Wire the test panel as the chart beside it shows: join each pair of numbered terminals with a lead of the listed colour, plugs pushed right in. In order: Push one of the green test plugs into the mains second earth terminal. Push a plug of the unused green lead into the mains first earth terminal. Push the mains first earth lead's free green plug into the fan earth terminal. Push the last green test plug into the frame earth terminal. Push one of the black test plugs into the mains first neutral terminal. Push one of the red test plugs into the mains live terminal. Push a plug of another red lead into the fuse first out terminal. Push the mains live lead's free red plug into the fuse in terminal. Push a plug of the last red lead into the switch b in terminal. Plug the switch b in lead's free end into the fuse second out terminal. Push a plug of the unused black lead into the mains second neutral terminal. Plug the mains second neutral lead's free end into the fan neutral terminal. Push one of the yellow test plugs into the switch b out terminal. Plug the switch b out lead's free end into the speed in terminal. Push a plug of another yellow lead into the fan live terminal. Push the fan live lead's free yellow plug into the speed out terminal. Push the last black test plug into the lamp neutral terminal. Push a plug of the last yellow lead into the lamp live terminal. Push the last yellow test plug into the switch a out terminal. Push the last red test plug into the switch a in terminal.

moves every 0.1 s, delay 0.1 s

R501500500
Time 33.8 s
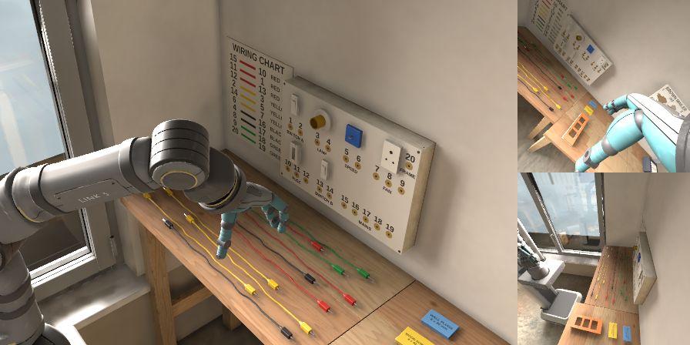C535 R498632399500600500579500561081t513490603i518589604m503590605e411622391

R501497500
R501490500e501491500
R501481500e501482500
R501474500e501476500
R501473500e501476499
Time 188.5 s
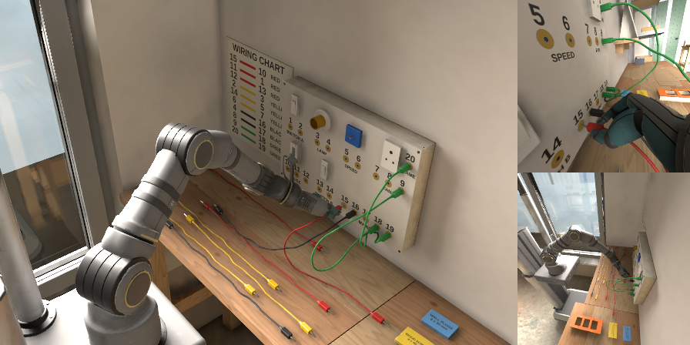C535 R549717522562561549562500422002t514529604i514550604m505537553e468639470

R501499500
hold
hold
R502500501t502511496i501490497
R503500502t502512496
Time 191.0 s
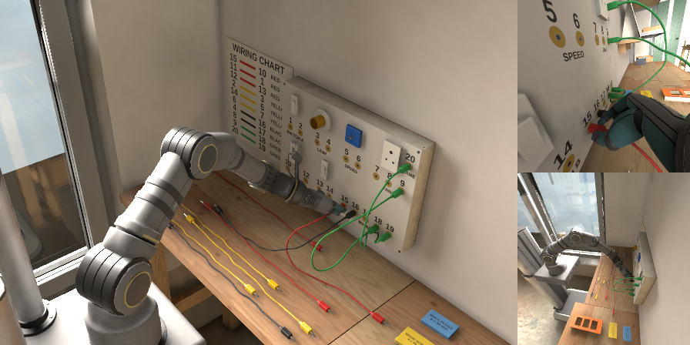C535 R552717524562561549562500422005t511528604i513552605m505537553e469642471

R485481490493495501500t501500499i500499500
R480480489488492501500t501499499m500500501
R480487492482488501500t501497501i500501501m500499504
R482496496478486501500t501496501i500502500m500498505
R485503501476485501500i500502500m500499506
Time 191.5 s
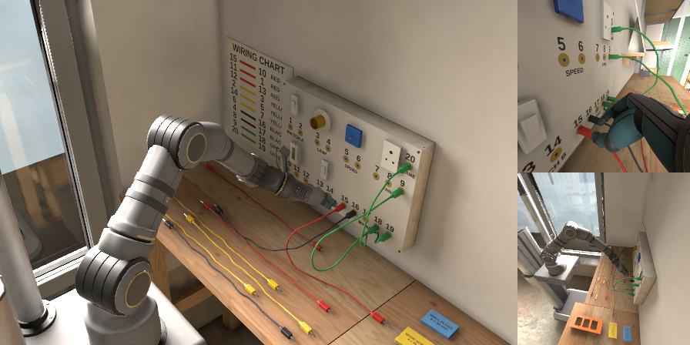C535 R544710520556570545571487431006t512526604i513553605m505537555e465633466

R487506504475484501500
R488509506475484501500m500500503
R489510507475484501500m500500502
R490510508475484501500m500500502
R491510508475484501500
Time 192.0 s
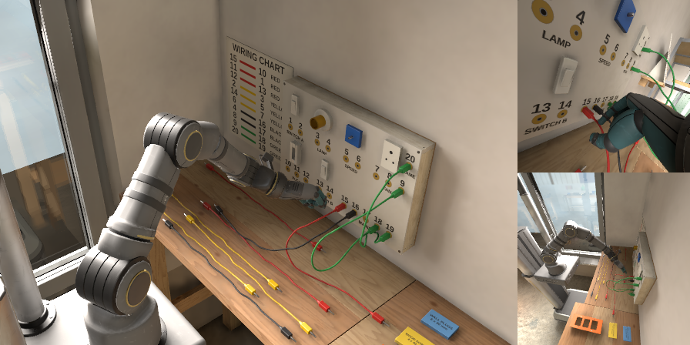C535 R537714522545585526586466461009t513524604i513555605m505536560e463632466

R491509507475484501500
R492508507475484501500m500501501
R491507506474484501500m500501501
R491508507474485501500m500501501
R491507507474485502500
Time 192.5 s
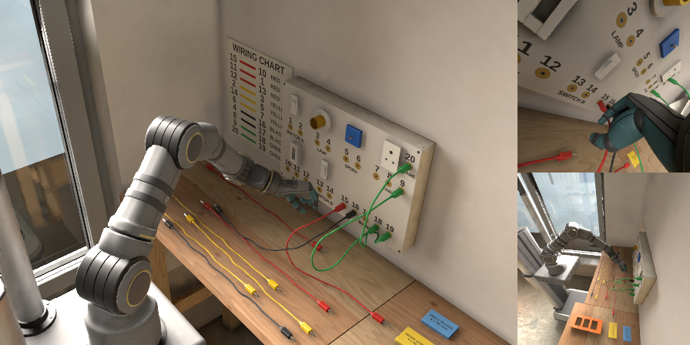C535 R533718525540592502592460496009t513524604i513555605m505536562e463635469

R491507507475485502500
R491507507475485502500
R490507508474485502500
R490508508474485502500
R491508508474485502500
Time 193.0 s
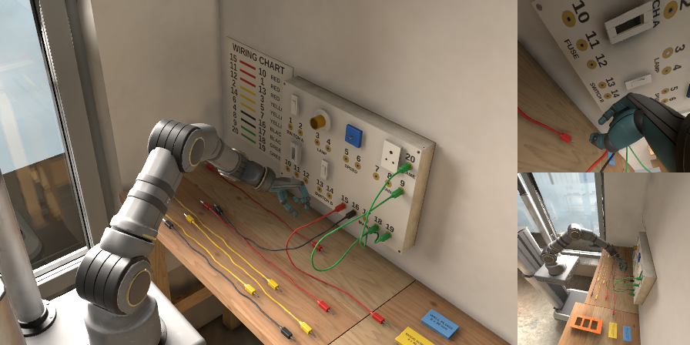C535 R528721528540588473589469534009t513524604i513555605m505537562e463638472

R492511508475485503500
R495514508476486503500
R502520507479487503500
R509524505483490502500
R514523502489493501500
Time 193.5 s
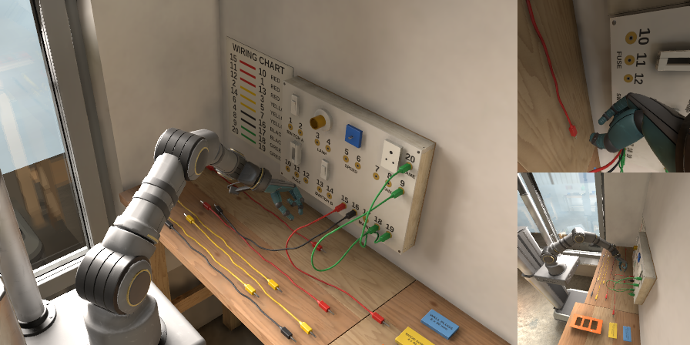C535 R526728531546573449577495563009t513524604i513555605m505537562e465646476

R514519500
R509510499
R504504499
hold
R500500499500500500500
hold
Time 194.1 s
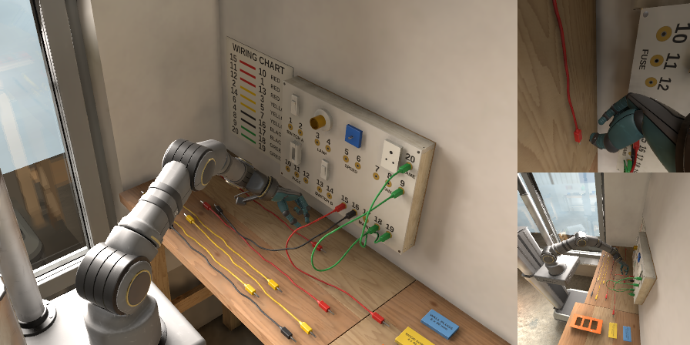C535 R530734531548570446575500567009t513524604i513555605m505537562e467654478

R503502498
R508507494
R513513490500501500500
R515518487
R515520487500501500500
R513521488500501500500
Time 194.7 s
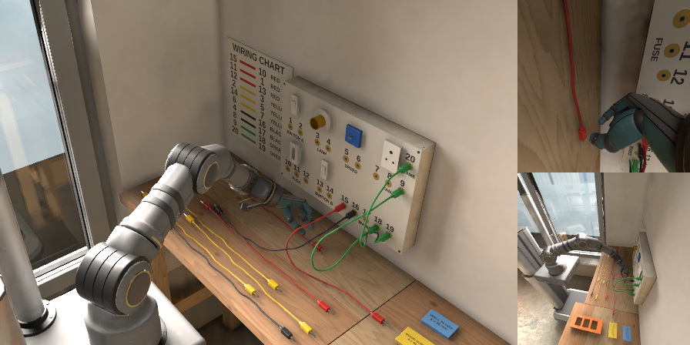C535 R534739528547569446575500566009t513524604i513555605m505537562e469656478

R510518491
R506514494
R503508497
hold
Ri500501500
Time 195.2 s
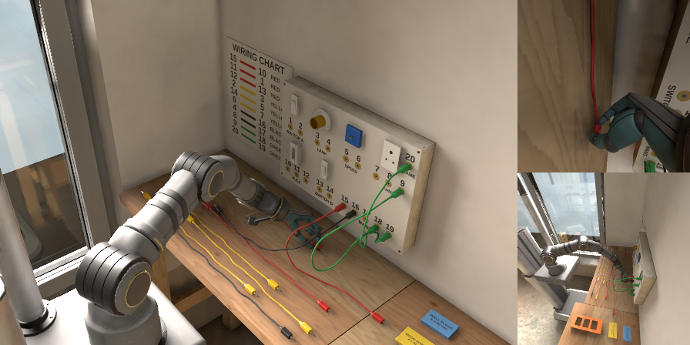C535 R538746525547569445576500565009t513524604i513555605m505537562e471661478

Rt501505499i501496499m500500499
Rt501510498i501492498m500500497
Rt502515496i502487496
R500501499t502516495i502485495m500500497
R500500499t502514495i503486495m500500497
R498493499500499500500t502514495i503485495
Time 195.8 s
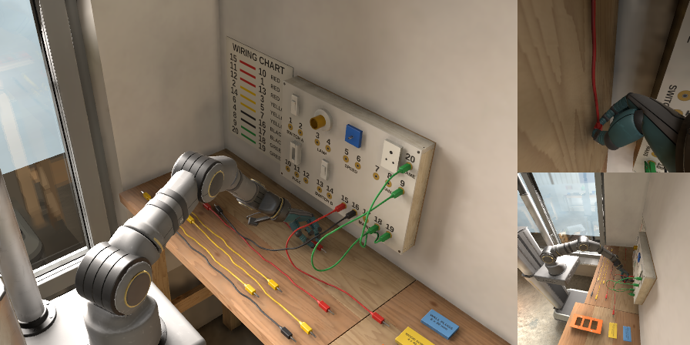C535 R538747525547569445576500565000t513531603i514550604m505537559e471661478

R495485499500498500500m500500497e494484499
R486479503499494500500t501511496i500487495e489476498
R476477508497490500500t501506498i498494498m500500498e485474499
R463482517494485500500t502504499i499496499m500500498
R455488524493483500500m500500498
